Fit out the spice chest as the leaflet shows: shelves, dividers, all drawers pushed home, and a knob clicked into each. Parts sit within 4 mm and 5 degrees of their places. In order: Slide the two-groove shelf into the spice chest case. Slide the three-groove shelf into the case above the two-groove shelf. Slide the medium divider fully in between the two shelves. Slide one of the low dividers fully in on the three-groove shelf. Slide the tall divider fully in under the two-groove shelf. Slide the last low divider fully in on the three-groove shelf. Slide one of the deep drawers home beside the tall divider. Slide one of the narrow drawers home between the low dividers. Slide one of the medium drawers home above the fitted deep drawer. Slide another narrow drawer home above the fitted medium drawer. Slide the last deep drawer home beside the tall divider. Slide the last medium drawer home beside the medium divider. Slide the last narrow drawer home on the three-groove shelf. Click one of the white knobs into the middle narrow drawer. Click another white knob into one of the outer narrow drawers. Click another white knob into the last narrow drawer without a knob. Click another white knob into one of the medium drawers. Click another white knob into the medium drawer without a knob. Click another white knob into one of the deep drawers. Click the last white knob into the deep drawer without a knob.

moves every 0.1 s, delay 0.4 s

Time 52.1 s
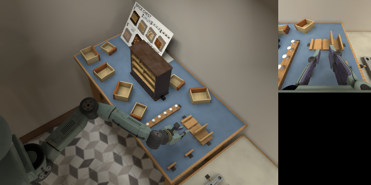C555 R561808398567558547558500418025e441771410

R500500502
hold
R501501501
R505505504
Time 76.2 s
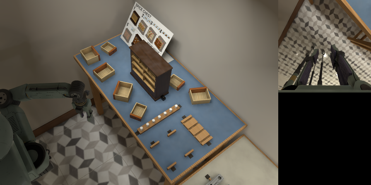C555 R428803420500600500597500474036e339758417

B560525501
B561525501
B561525501
B558524500
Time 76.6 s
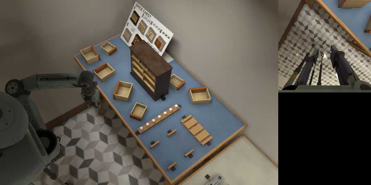C555 R438803437500600500597500474036e348758432

B553522501
B548520501
B540517501
B531513500
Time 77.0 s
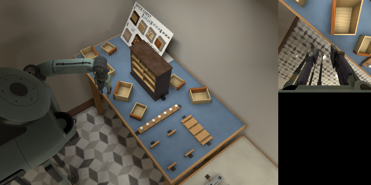C555 R453803462500600500597500474036e362758456

B520508500
B510504500
hold
hold
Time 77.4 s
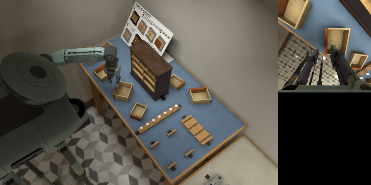C555 R464803481500600499597500474036e374758476

hold
hold
hold
hold
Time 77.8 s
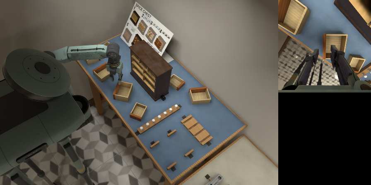C555 R466803484500600500597500474036e377758481

R499505497
R498511494
R498514495
R499513498
R500509500
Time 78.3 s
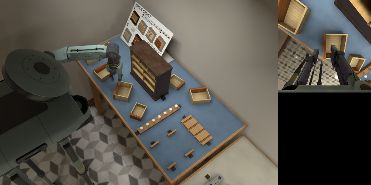C555 R466803484500600500597500474036e377758480

hold
hold
hold
R500508499e498500499
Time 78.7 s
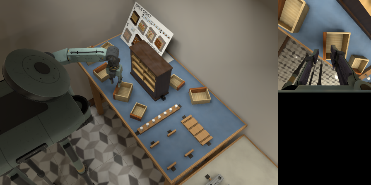C555 R465807482500600500597500475036e376760481

R500517499500501500500
R500522500
R500523500
R500522500
